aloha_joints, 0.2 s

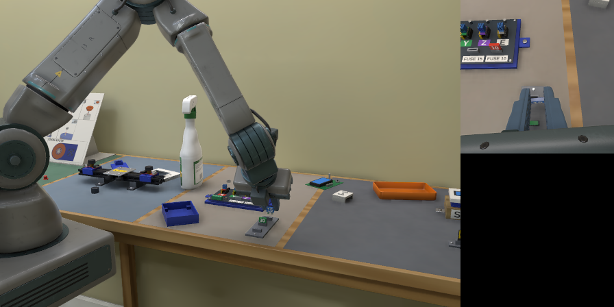R joints 25 38 -36 121 -89 -59 -141, 457 -306 46, 66 17 -73, 25 -97 0, 16. Torso joints 408. Base. Camera -357 -737 382, 81 53 -23, 55 -84 -1
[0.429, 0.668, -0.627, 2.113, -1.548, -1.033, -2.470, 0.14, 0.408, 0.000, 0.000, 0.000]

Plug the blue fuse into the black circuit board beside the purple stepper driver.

[0.365, 0.593, -0.633, 2.146, -1.561, -0.981, -2.408, 0.00, 0.408, 0.000, 0.000, 0.000]
